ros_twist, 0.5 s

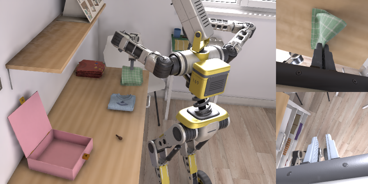R 394 -247 251, 30 2 -95, 6 -100 0, 18. L 509 142 118, -4 2 -100, 86 -51 -4, 3. Base. Camera -1008 992 1002, 73 -44 -53, -48 -87 6

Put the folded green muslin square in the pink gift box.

right_twist: {linear: {x: 0.000, y: 0.000, z: 0.000}, angular: {x: 0.00, y: 0.00, z: 0.00}}
right_gripper: {position: 0.018}
left_twist: {linear: {x: 0.041, y: -0.024, z: -0.050}, angular: {x: 0.00, y: 0.00, z: 0.00}}
left_gripper: {position: 0.005}
cmd_vel: {linear: {x: 0.000, y: 0.000}, angular: {z: 0.000}}
